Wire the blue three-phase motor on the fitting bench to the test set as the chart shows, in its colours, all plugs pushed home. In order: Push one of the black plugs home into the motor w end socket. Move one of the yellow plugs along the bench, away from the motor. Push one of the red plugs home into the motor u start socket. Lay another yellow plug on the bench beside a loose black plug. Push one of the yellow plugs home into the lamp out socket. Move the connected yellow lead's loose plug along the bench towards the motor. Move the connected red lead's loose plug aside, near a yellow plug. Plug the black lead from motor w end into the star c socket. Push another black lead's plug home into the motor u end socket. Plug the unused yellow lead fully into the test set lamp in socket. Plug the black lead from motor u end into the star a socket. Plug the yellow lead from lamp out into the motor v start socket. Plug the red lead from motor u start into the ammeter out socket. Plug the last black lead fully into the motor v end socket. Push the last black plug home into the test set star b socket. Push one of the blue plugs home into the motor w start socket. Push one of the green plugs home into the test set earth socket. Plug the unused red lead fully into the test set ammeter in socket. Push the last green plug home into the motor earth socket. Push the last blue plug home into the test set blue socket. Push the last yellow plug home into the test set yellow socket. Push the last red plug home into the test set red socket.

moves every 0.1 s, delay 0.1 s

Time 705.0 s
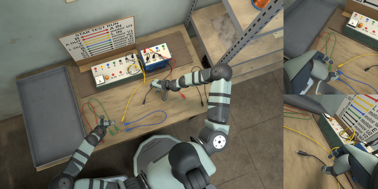C577 R518841337484597480423501564018t513518604i513560605m505536562r492534556e590739328 L455815283567565535573435481018t512482604i513439605m506464562r492466555e425722211

R486506491489491507500
R487509491488492507500
R487511492488491507500
R489514493488491507500
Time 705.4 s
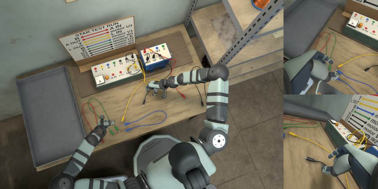C577 R512843333479590462415503553018t513518604i513560605m505536562r492534556e588745330 L455815283567565535573435481018t512482604i513439605m506464562r492466555e425722211

R490515494489491507500
R492516494489491507500
R494516496489492506500
R496516497490493505500
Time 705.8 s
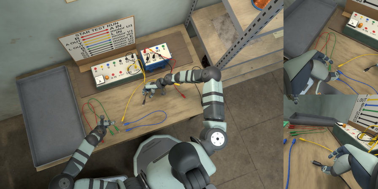C577 R507849330477579444408502540018t513518604i513560605m505536562r492534556e583757331 L455815283567565535573435481018t512482604i513439605m506464562r492466555e425722211

R498514498493495504500
R499510498496497503500
R500505499498499502500
hold
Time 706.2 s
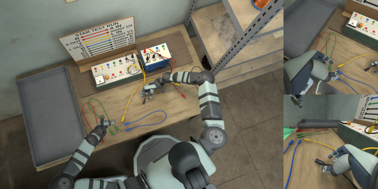C577 R506855329478571433405500532018t513518604i513560605m505536562r492534556e579768330 L455815283567565535573435481018t512482604i513439605m506464562r492466555e425722211

hold
hold
hold
R497500494t500503500i500498500
R494502489
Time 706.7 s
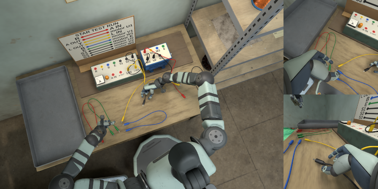C577 R506856328477571433405500532018t513518604i513560605m505536562r492534556e579769330 L455815283567565535573435481018t512482604i513439605m506464562r492466555e425722211

R494505487t500507499i500494499m500500499r500500499
R495508488t500501500i500499500m500500501r500499500
R497509492t500502500i500499500m500500501
R499508496t501506499i501495499m500500499r500500499
